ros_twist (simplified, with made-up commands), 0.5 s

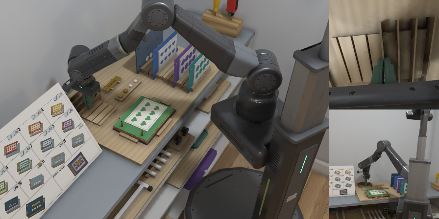R 427 527 844, 0 -1 -100, 87 49 0, 2. Base. Camera -764 841 1961, 63 -35 -69, -49 -87 -1

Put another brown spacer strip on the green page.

twist: {linear: {x: -0.049, y: -0.046, z: 0.098}, angular: {x: 0.04, y: 0.11, z: -0.51}}
gripper: {position: 0.000}
cmd_vel: {linear: {x: 0.000, y: 0.000}, angular: {z: 0.000}}
